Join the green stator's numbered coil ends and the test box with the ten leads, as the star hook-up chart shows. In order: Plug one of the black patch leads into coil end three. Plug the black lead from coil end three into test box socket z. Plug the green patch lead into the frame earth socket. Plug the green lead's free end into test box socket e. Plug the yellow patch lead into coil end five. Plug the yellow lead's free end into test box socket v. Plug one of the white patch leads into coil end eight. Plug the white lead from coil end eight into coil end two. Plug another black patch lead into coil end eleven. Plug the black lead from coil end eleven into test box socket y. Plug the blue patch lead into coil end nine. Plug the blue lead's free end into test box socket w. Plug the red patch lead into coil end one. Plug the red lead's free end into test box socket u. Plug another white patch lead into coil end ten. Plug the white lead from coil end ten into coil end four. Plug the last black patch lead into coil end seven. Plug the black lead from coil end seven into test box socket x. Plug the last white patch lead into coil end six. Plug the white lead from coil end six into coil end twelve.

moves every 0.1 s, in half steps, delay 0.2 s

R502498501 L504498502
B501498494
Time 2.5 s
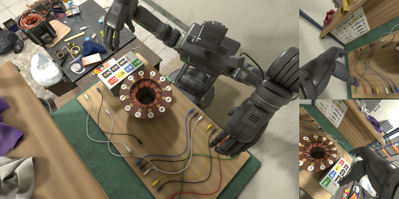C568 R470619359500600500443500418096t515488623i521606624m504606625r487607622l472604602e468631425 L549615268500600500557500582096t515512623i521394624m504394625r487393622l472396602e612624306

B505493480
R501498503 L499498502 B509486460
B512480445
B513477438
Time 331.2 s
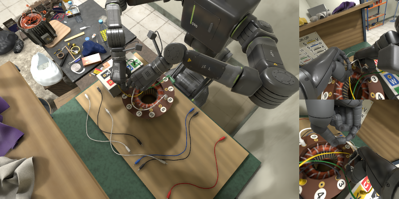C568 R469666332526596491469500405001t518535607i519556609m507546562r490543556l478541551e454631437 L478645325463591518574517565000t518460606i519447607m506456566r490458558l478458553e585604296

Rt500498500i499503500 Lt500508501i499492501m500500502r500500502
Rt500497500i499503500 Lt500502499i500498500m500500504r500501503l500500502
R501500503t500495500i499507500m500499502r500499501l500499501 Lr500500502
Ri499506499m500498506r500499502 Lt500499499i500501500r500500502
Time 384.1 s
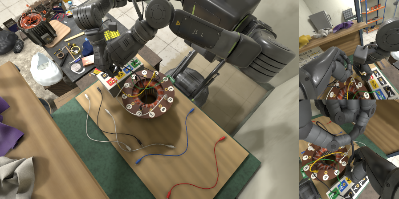C568 R461641339545589511469527409001t518534607i519556608m506544572r490540563l479539557e457620429 L464612332463591518574517565000t518461607i519449608m507455563r490457556l478458551e573588309

Rm500500497r500500497l500500498
R500498504499500502500e499494506 L500498504
R485494524495504504500i503483488m500500497r500500497l500500498 L488498523
R468490549491508509500 L474496545
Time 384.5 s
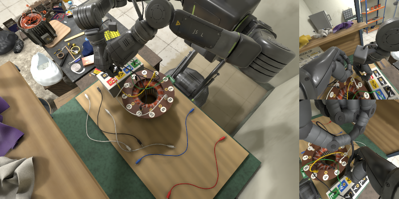C568 R461641339545589511469527409001t518534607i519555609m506544568r491540560l479540554e457620429 L464612332463591518574517565000t518461607i519449608m507455563r490457556l478458551e573588309

R449486572486512513500m500500497r499501498l500501498 L462498568
R440486584484512514500 L457502581
R436490588484514514500m500501498 L456508583e443490556
R440500584484514514500m500501498r500501499l500501499 L459518578
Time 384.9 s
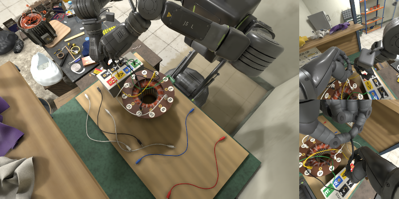C568 R452640351538593500461516409001t518534607i519555609m506544564r490541557l479540552e453621445 L457613344463591518574517565000t518461607i519449608m507455563r490457556l478458551e564586317

R465538554489510512500e500526581 L479552548
R488580523494506508500e502536557 L499592520
R503602499498502504500r500502499 L508608497
R504602497498502504500 L507604495e489536483
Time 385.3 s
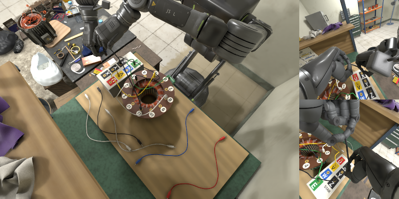C568 R443645363530595490454505411001t518534607i519555609m506545563r490542556l478541551e453624460 L451620355464591517574517565000t518461607i519449608m507455563r490457556l478458551e557586323

R504586500 L504586500e488530489
R503566504497502501500 L504566505e487524495
R503536504 L504536505
L504512500
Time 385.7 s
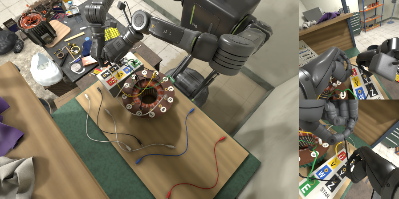C568 R443664362528595489453503412001t518534607i519555609m506545562r490543556l478541551e453632465 L452640354463591518574517565000t518461607i519449608m507455563r490457556l478458551e555594319

hold
hold
hold
hold
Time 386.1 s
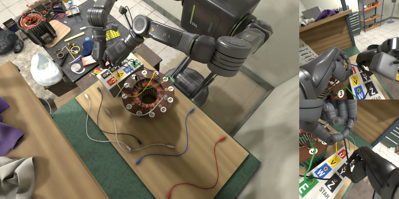C568 R443668363528595488452503412001t518534607i519555609m506545562r490543556l478541551e454634467 L452644355463591518574517565000t518461607i519449608m507455563r490457556l478458551e554596318

R503506499496500503500 L502510501
R503514499495500506500 L503522499
R503518499495500504500 L503528499
R502516501 L503524499
hold
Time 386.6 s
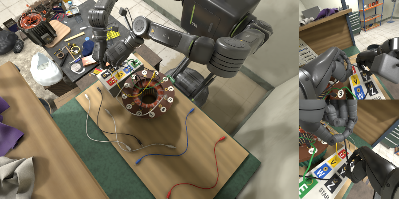C568 R443669362527595486452500412001t518534607i519555609m506545562r490543556l478541551e454635467 L452646355463591518574517565000t518461607i519449608m507455563r490457556l478458551e554597318

L504504502
hold
hold
R504508500t502522487i504480485
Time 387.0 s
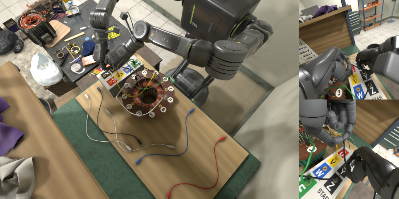C568 R443671362526595485452499412001t518534607i519555609m506545562r490543556l478541551e454636468 L452649355463591518574517565000t518461607i519449608m507455563r490457556l478458551e553599318

R504514502t504527481i506475479
R504518502t504528480i506475478
R503520504
R503524504
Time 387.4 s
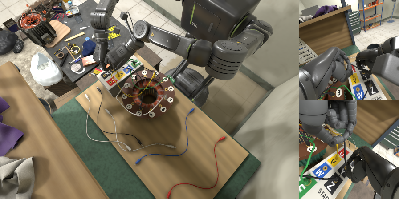C568 R443672362526595484452499412001t518534607i519555609m506545562r490543556l478541551e454636468 L452649355463591518574517565000t518461607i519449608m507455563r490457556l478458551e553599318

R504526505i507474478
R504522502
R505518503
hold
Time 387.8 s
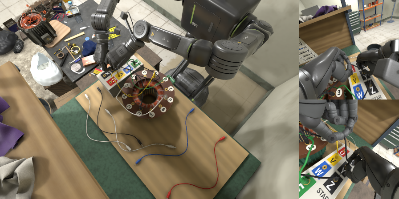C568 R443674363526595484452498412001t518534607i519556609m506545562r490543556l478541551e454637469 L452649355463591518574517565000t518461607i519449608m507455563r490457556l478458551e553599318

hold
R504506500
R505494498
R505492498
hold
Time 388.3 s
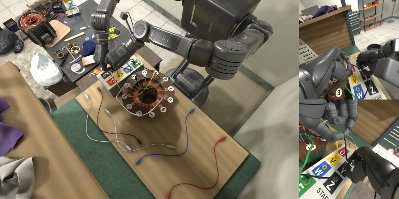C568 R442674363526595484452499412001t518534607i519555609m506545562r490543556l478541551e454637469 L452650355463591518574517565000t518461607i519449608m507455563r490457556l478458551e553599318

hold
R505496498
R504498497t502522485i505479484 Lt501489492i502509492m500500502r500501502l500501501
R504500497t501508496i502492496 Lt500501497i499495497m500501506r500501503l501502505
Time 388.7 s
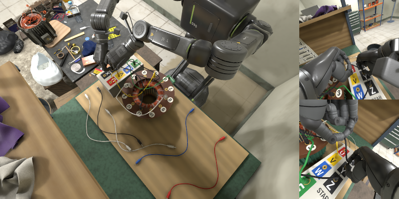C568 R443673363526595485452499412000t518535608i518556609m506545562r490543556l478541551e454637468 L451649355463591518574517565000t518461607i519449608m507455563r490457556l478458551e553599318

Rt500499500i500501500 Lt500512500i498485499m500503509r500502508l501502507
Rt500498500 Lt500514500i498484500m499501509r500501505l501502506
Rt500498500i499503500 Ll500501504
Rt500497500i499504500 L503498499i499496501r500500502
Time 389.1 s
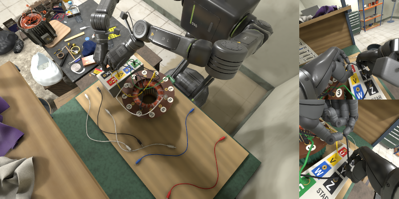C568 R442673363526595485452499412001t518534608i519555609m506545562r490543556l478541551e454637468 L452649355463591518574517565002t518466606i518440607m507458570r490459561l479460556e553599318

Rt500494500i499507500m500499502r500499501l500499501 Lt500501500l500500502
Rt500495499i500505499m500499506r500499502l501498503 Lr500500502
Rt500499499i500503499m500498507r500498506l500498505 Lr500500502
Rt500502499m500499507r500499504
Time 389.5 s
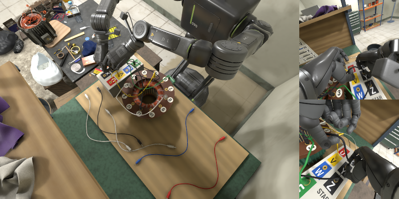C568 R443674362526595485452499412008t518529607i518561609m506544564r490543556l478541551e454637468 L452649355463591518574517565014t518474606i517432608m506457574r490459564l478461559e553599318

Rt500503500m500500506r500499507l500500502 Lr500501501
R504496502r500499505l500501503
R502490501t499498500i499503500r500499503 L504496497500502500500
R495470506t499495500i499505500r500500502l501500502 L507482486500512500500
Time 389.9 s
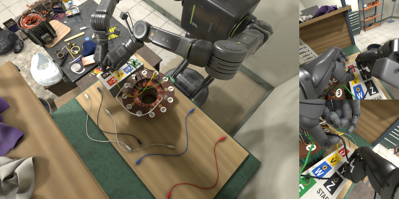C568 R443674362526595485452499412007t518531607i518563608m506543573r490541564l478539556e454637468 L452649355463591518574517565014t518474606i517432608m506457574r490460566l478461560e553599318

R487446511m500500501r500500501l501500501 L511466474500522500500
R491422518i500502499 L520448463500528500500e545488465
R500406522l500500501 L525440461500528500500
R507396526 L528438465499522502500
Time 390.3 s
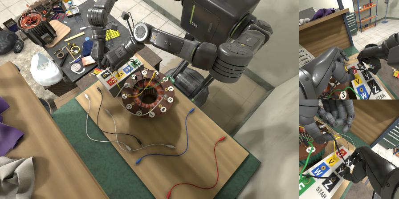C568 R441667364526595485452499412014t517526607i517568608m506543574r490540566l479540558e454635469 L453646352466591521580517557014t518474607i517432608m506457574r490460566l478461560e556599315

R511402526l500499501 L525452475500514500500
R509414523e501466503 L516470486500508500500
R506432519e502470505
R503462511 Lt499500500
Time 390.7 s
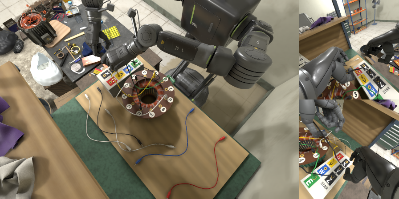C568 R442647369526595485452499412014t517526607i517568607m506543574r490540566l479539559e454629470 L457635345469591526587517546014t518474606i517432608m506457574r490460566l478461560e565596309

hold
hold
hold
hold
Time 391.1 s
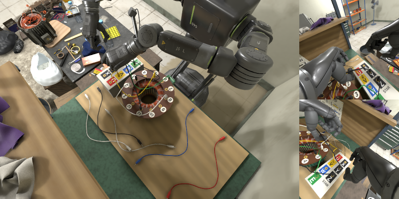C568 R442641371526595485452499412014t517526607i517568607m506543574r490540566l479539560e454625471 L457634345469591526588517545014t517474606i517432608m506457574r490460566l478461560e566597308

R504496500
L503502499502502496500t500506500i500495500
L503508499505504491500t499510500i499493500
R503498499 L503512499507506486500t500507500i500496500
L503512499507506483500t499509500i499493500e486508506
L503508499505506487500t500506499i500496499e487504507
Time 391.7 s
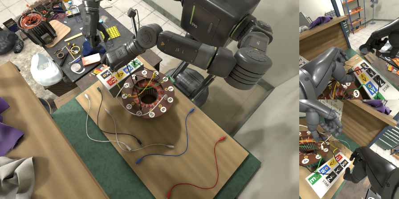C568 R442640371526595485452499412014t517526607i517568607m506543574r490540566l479539560e454625471 L458635345472592527589514544021t516479607i517428608m506457574r490460566l478461560e565597308

Lt498511506i498491507
L504500500501502498500t498516513i499488515
Lt497520516i499488516
L503498499t500511511i501490510
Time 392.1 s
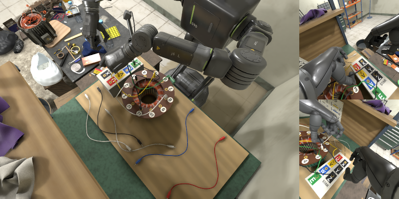C568 R442641371526595485452499412014t517526607i517568607m506543574r490540566l479539560e454625471 L458638345481593532591504541037t516490610i515419612m506457574r490460566l478461560e563599309

Lt502502504i500493503
Lt501498501
hold
Li500499500
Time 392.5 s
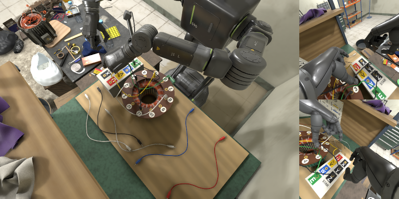C568 R442640371526595485452499412014t517526607i517568607m506543574r490540566l479539560e454625471 L458638345481593532591504541058t515504624i515406626m506457574r490460566l478461560e563599309

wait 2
L504478500
L505458498
L506444497
L506444497
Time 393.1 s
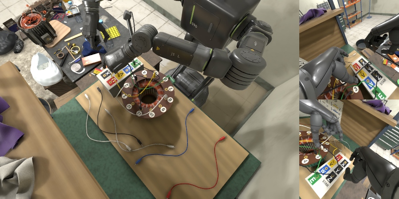C568 R442641371526595485452499412014t517526607i517568607m506543574r490540566l479539560e454625471 L458637345481593532591504541058t515503625i515403625m506457574r490460566l478461560e563598309

L506448497
L505454498
L505472498
Le500492504
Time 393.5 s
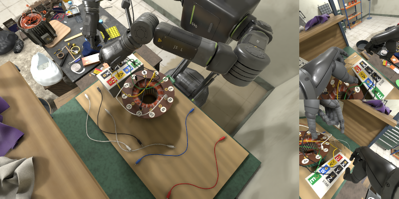C568 R442640371526595485452499412014t517526607i517568607m506543574r490540566l479539560e454625471 L458626345481593532591505541058t515503625i515403625m506457574r490460566l478461560e564595311

hold
hold
L503498499
hold
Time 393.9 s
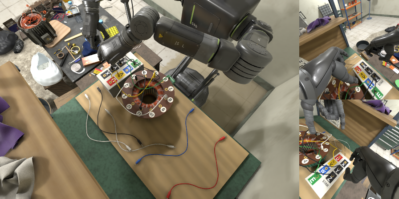C568 R442640371526595485452499412014t517526607i517568607m506543574r490540566l479539560e454625471 L459623344481593532591504541058t515503625i515403625m506457574r490460566l478461560e564593312

L506498497t500499500i500502500
L525502479498502499500t500498500i500503500
L546504459496504498500t500489501i500511501m500500498r500500498l501500498
L568508439494506499500t500497500i500503500m500500501r500500501l501500500e562510456
R510496498 L580510429492508498500t500497499i500505495m500500501r500500501e574510453
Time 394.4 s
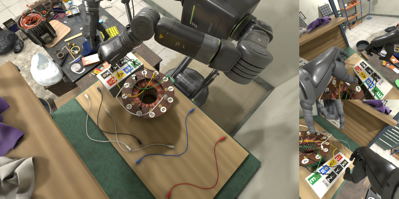C568 R442641371526595485452499412014t517526607i517568607m506543574r490540566l479539560e454625471 L460623343482593531591504540056t515502625i515405626m506457574r490460566l478461560e565594310

R534498495 L583510424492510498500t500497495i500501496r500500501e578516455
R564500495 L586512423491510495500t500492488i500505491e578520459
R592502492 L586514423491510495500t501489483i501507488
R609500490499500497500 L585512425491508495500t501490486i500506489
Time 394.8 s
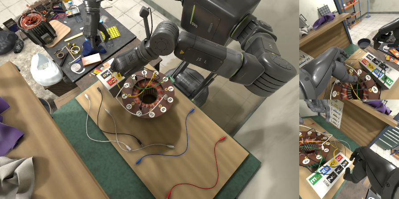C568 R444640371526595485452499412014t517526607i517568607m506543574r490540566l479539560e454624471 L475625329484595528593505536046t515496624i515413622m506457574r490460566l479461560e580596301

R619502488 L585512425493508496500t501493492i501508491
R618504490 L582512426493510496500t500494497e576526479
R617504489 L583514424491510495500t500495499i501509498e576526484
R617504489499500497500 L582516426490510497500t500496500i500504500e572526488
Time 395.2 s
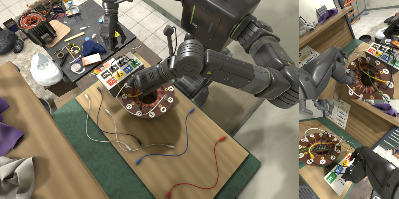C568 R464641369527595484452499412014t517526607i517568607m506543574r490540566l479539560e454624471 L492628314488597523595505529029t516483607i516421610m506457574r490460566l479461560e596602294

R617502489 L580524429490508497500i501505500e568530491
R617502489 L579534431491508495500i501504500e571534494
R617504487499498497500 L575548438491510495500t500499500e567538497
R614508485 L570562444491510495500t501497500i500502500e565538500
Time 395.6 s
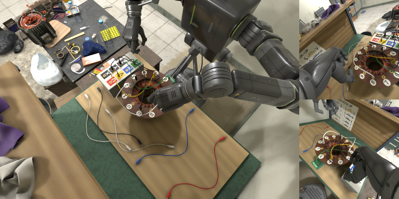C568 R488642366528595484452499412014t517526607i517568607m506543574r490540566l479539560e453621464 L508632298491598517597505523020t516478606i517429608m506457574r490460566l479461560e612608291

R612518480 L563576454490510497500t500499499i500502499
R609524473 L556584462492510498500t501493498i501507497m500500498r500500498l500500498
R602536465 L552592471493508496500t500499500i500501500m501500500r499500500l500500499
R593546456499500497500 L544596476493508496500t500495499i500504499m500500499r500500499l500500499
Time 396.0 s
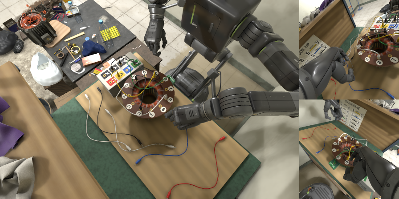C568 R515645362529594484453499412014t517526607i517568607m506543574r490540566l479539560e455615441 L524647285495599511599503515016t517476606i517433607m506457574r490460566l479461560e628618291

R582558448e537512386 L542600481490508497500t500501501i499496502m500500501r500500501l500500501
R572566441e542518393 L539602482490508497500
R562566438e543528405 L539598482492508498500
R558568440 L539596482493508496500
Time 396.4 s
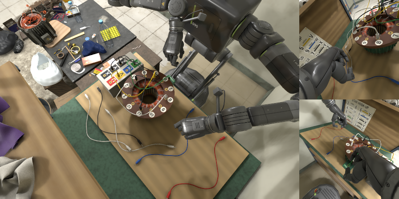C568 R531654354530594484453500412015t517526607i517568607m506543574r490540566l479539560e460616423 L533665280498600507600502509010t517472605i518436607m506457573r490460565l479461559e634624293

R548560448 L535582485492506498500
R537546460 L526562489494504499500
R520526479 L514534496
R507508495 L504510500
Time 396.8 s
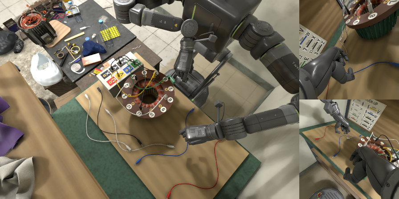C568 R543668341530594484453500412015t517526607i517568607m506543574r490540566l479539560e469623405 L541685275500600501600500504014t517473606i517432608m506457574r490460566l479461560e639629294

hold
hold
hold
hold
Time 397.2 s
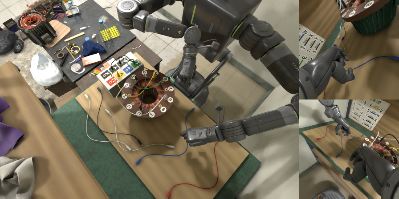C568 R546671338530594484453500412015t517526607i517568607m506543574r490540566l479539560e471625402 L542689274500600500600500503014t517473606i517432608m506457574r490460566l479461560e640630295

R498498504 L498496504
hold
hold
hold
hold
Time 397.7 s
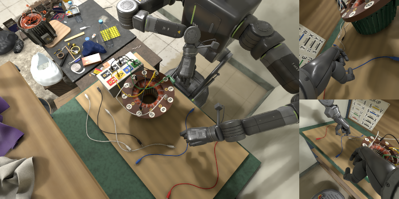C568 R546671338530594484453500412015t517526607i517568607m506543574r490540566l479539560e471625402 L542689274500600500600500503014t517473606i517432608m506457574r490460566l479461560e640630295

L500516518500502500500i500501500
L498538533t501496499i501505498m500500499r500500499l500500499e500502500
L499556545t500498500i500502500m500499500r500499500l501500500
L499556545t500496500i500505500r500500501
L499550536i500504501m500500501r500500501
